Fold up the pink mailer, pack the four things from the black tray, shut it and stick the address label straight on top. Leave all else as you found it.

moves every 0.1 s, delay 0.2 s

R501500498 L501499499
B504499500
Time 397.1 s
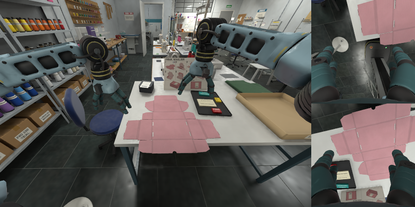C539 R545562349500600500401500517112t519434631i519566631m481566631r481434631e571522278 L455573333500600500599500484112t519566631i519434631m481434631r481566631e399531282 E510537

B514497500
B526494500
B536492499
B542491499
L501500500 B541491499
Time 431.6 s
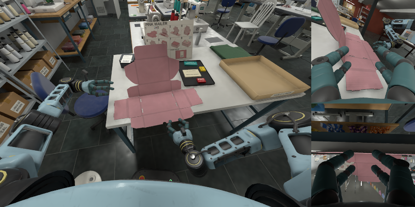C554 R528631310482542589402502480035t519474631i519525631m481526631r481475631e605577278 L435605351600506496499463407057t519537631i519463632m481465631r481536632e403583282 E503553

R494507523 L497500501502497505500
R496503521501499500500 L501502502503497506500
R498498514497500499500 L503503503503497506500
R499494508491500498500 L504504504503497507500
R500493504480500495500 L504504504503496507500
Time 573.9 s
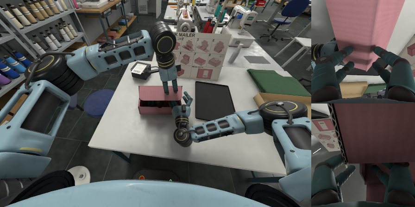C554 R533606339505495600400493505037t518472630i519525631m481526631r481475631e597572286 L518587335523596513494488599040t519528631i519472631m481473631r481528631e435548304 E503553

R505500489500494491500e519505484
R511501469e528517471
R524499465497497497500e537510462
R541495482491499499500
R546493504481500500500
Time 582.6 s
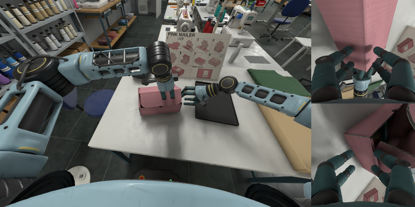C554 R542617343429567523436426520039t518474631i519529632m481525631r481474631e618559269 L516592334523591534493467594040t518528631i519472631m481472631r481528631e428548303 E503553

Ri500491498
hold
hold
R499501498 Li500502500
Ri500491498
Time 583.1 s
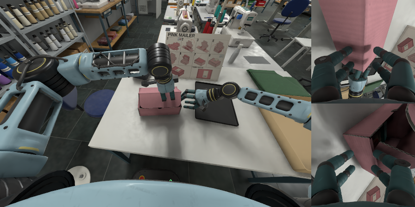C554 R541618339430566527438425524037t518474631i519527631m481525631r481474631e621557264 L516592333523591534493467594041t518528631i519471631m481472631r481528631e428548303 E503553

R499502498
R499503498
R499505498
R499506498 Li500503500
R499506499 L500500499502498499500
Ri500489499 L500501499504493499500
R499505499 L499502501507490500500
Ri500487499 L499504505510491500500
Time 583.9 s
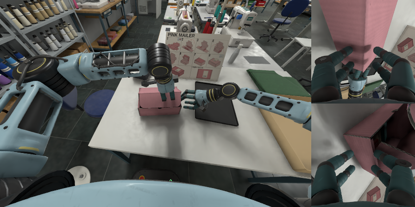C554 R541618339430566527438425524039t518474631i519529631m481525631r481474631e621558265 L516592333523591534492466594040t518528631i519472631m481472631r481528631e428548303 E503553

Ri500486498 L499505509509495500500
L499506512505498500500
Ri500485498 L499506514499500500500
Ri500484497 L499507515493502500500
L499507513491503499500
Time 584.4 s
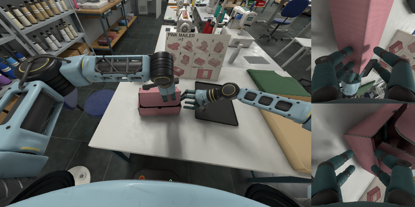C554 R541618340430566527439425524040t518474631i519530631m481525631r481474631e621558265 L516593336519587546483457589040t518528631i519472631m481472631r481528631e430548303 E503553

Ri500483497 L499505509
Ri500483497 L499503505497501499500
Ri500482497 L499502503
hold
Ri500481496
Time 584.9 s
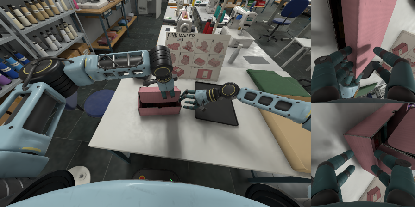C554 R541618340430566527439425524039t518474631i519529631m481525631r481474631e621558265 L516595339520591537485465593041t518528631i519471631m481471631r481528631e430550304 E503553

L499502502502500500500
Ri500481496 L499507498508499501500i500504499
L499511493515498501500
Ri500480496 L499516489520496501500m500502500
L499518487522496501500i500504500
Ri500479495 L499518485522495501500m500501500
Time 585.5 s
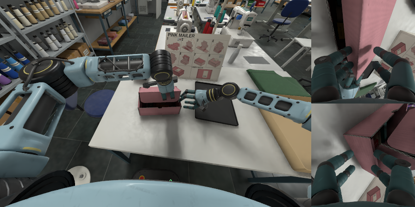C554 R541618340430566527439425524038t518474631i519528631m481525631r481474631e621558265 L516596339519589541485461591041t518528631i519471631m481471631r481528631e430550304 E503553

L499517485521495500500
L500515486518497501500
Ri500479495 L500513487513501501500t500498500i500500501m500499500
L501510488504507503500
Ri500478495 L502508490495511504500i500499501
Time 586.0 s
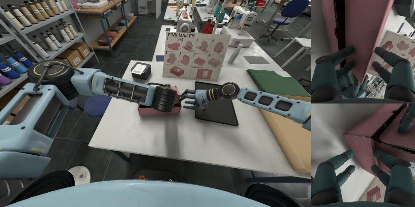C554 R541618340430566527439425524038t518474631i519528631m481525631r481474631e621558265 L516603334514571569480434572039t518530631i519474630m481472631r481528631e433552304 E503553

Ri500478494 L502508491488513504500t500496500
L502509492485511503500
L501513492485508501500t500495500i500499500
L501517493487504500500
L501520495t500495500
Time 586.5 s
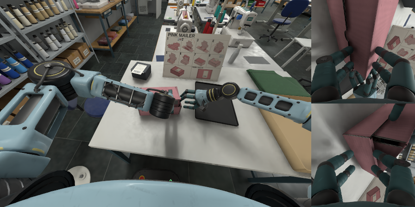C554 R541618340430566527439425524037t518474631i519527631m481525631r481474631e621558265 L517607329519575563493437578041t518530631i519473632m481472631r481528631e432552304 E503553

L501521496t500494499
L500516497498500500500
Lt500493499
hold
Ri500480496 L500502500t500494499
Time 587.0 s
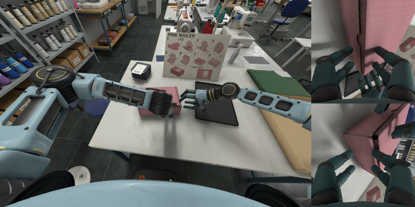C554 R541618340430566527439425524035t518474631i519525630m481525631r481474631e621558265 L517614327521582554496446584042t519531632i519472632m481472631r481528631e431556304 E503553

hold
hold
R500487504t500511500i500495499m500490500r500511500 L494487501t500499500i500506500m500505500r500495500
R500468509500498498500t500507499i500489498m500491498r500509498 L488473502501500500500
R497458515503492495500t500505498i500492498 L479465505503501500500t500502500r500495500
R492460516506484492500t500506498i500490498m500490497r500510497 L473465505504501500500t499500500i500501499m500502500r500498500
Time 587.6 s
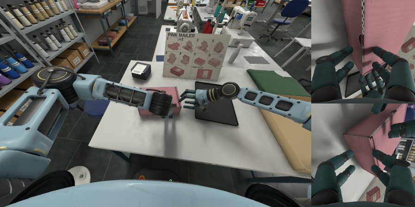C554 R541617340430566526439425524033t518475631i519525631m481524631r481475631e621558265 L517614327521582553496447585036t519525631i519473632m481472631r481528631e430556303 E503553

R489471515508477489500t500506498i500491498m500491498r500509498 L464472508505501500500t500492498i500512496m500511497r500489497
R488481514509473488500t500502502i500499502m500499502r500501502 L458479511505501500500t500496500i500501500m500503500r500498500
R489487512509471487500t500501500i500498500m500498500r500502500 L455483513506501500500t500499500i500502500m500502500r500498500
R489490510509471487500t500512495i500482492m500482492r500518492e473489531 L454485514506502501500t500491497i500514495m500515495r500485495e454492476
R490491509509471487500t500503499i500496499m500496499r500505499e472489530 L453485513506502501500t500501501i500499501m500499501r500501501e455493472
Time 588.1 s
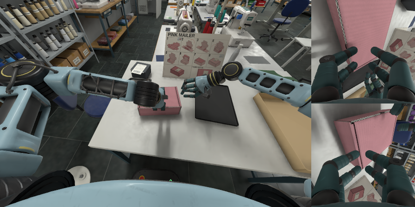C554 R539604346432572516427431503010t518486629i519512629m481511629r481489629e616554272 L505601330522579557497442582022t518521630i519483630m481481630r481518630e417549299 E503553

R490492508509471487500t500509497i500487495m500487495r500513495e471488528 L453485513506502501500t500494499i500508498m500508498r500492498e457496469
R490493508509471487500t500494504i500511505m500509504r500491504 L453485513507501501500t500504502i500491503m500491503r500509503e459498467
R489493508509471487500i500510504 L455487515507501501500
R489492508509472487500 L460493523509502501500
R489493508509472487500 L466499530511503501500
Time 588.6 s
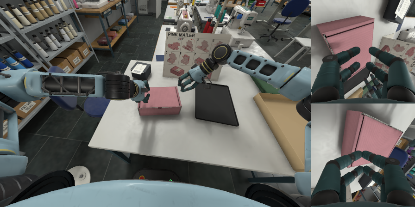C554 R536600349442582500423446466000t518491628i519504627m481506628r481494628e605549284 L487595335523575562500436577015t518518630i519487629m481486629r481514629e398547287 E503553

R490493508509471487500t500499500 L472505537512503501500
R490493508509471488500r500499500 L477508540513503501500
R490493508509471488500e465490515 L481511542514503501500
R490493507510471487500e466488513 L484513543515504501500
R490493507510472487500e466489512 L486514544515504501500
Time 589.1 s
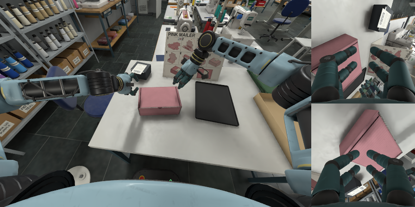C554 R531597353462592490440468427013t518485631i519515631m481515631r481485631e591546292 L471594348525564572503425566025t518521631i519480631m481479631r481521631e389550277 E503553

R490492507510472487500e468490509 L487514545515504501500
R490493507509472487500e468491507 L487514546515504501500
R490493507509471487500 L488515546515504501500
R490493506509471487500 L488515545515504501500
R491493506509472488500 L489514542514503501500
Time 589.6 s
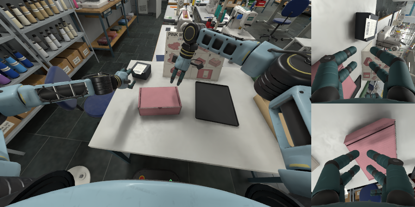C554 R528595357484598492472487405013t518485631i519515631m481515631r481485631e578542296 L465600368528549583508413549026t518521631i519479631m481479631r481521631e390555278 E503553

R494495504507481492500 L492510529511502501500
R497498501504490496500
hold
hold
R501499498500500500500
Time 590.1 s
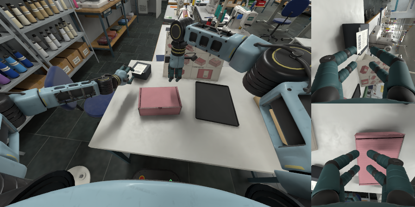C554 R525593359499600499504499400013t518485631i519515631m481515631r481485631e570539297 L460604383531535588512406533026t518521631i519479631m481479631r481521631e393562281 E503553

R501499499
hold
hold
hold
hold
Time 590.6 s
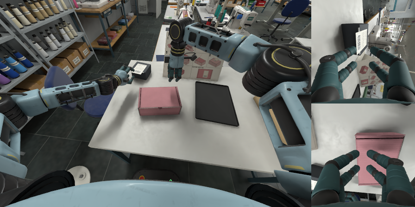C554 R524593359500600500505500400013t518485631i519515631m481515631r481485631e570539297 L460605384531534589512406532026t518521631i519479631m481479631r481521631e393563281 E503553

hold
R502500499 L502499499
R503500499
hold
R502500498
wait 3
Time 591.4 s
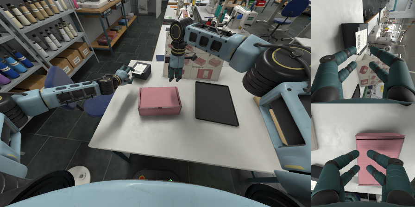C554 R525593359500600500505500400013t518485631i519515631m481515631r481485631e570539297 L461604384531534589511406532026t518521631i519479631m481479631r481521631e393563281 E503553

L502509505506500498500
L504519511512500496500
L505527516516500494500
L506529518516500494500
L507524521513500495500
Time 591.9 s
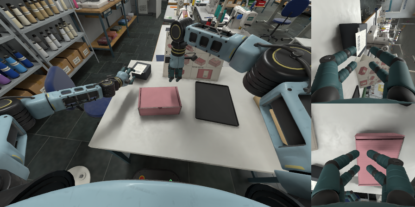C554 R525593359500600500505500400013t518485631i519515631m481515631r481485631e570539297 L461608386532526591509404525026t518521631i519479631m481479631r481521631e395567281 E503553

L509518523509500497500
L509510523
L509505520
L507501515
L505500510
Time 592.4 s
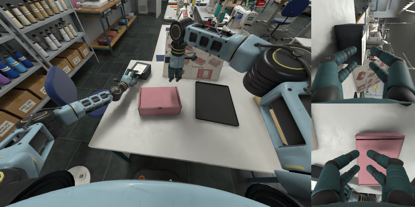C554 R525593359500600500505500400013t518485631i519515631m481515631r481485631e570539297 L464615395534511594504401511026t518521631i519479631m481479631r481521631e406585282 E503553

L503499506
hold
hold
hold
hold
